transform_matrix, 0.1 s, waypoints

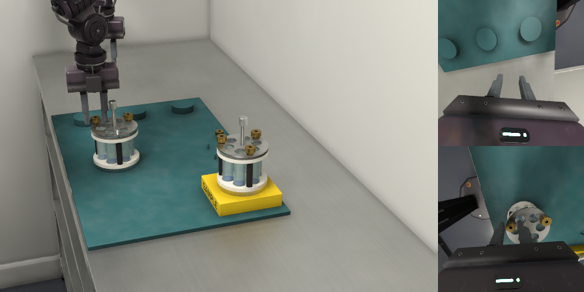R 369 16 118, 0 -1 -100, 100 -8 0, 28. L 449 332 132, 0 0 -100, -96 29 0, 35. Base. Camera 173 -1420 748, 29 85 -44, 95 -32 0
right matrix: 0.080 0.997 -0.004 0.369 0.997 -0.080 -0.009 0.016 -0.009 -0.003 -1.000 0.118; gripper: 0.028
left matrix: -0.293 -0.956 -0.003 0.449 -0.956 0.293 -0.003 0.332 0.004 0.002 -1.000 0.132; gripper: 0.035
base: 0.000 0.000 0.000

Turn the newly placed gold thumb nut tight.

right matrix: -0.358 0.934 -0.003 0.369 0.934 0.358 -0.003 0.016 -0.002 -0.004 -1.000 0.118
left matrix: -0.296 -0.955 -0.002 0.449 -0.955 0.296 -0.006 0.332 0.006 0.000 -1.000 0.132
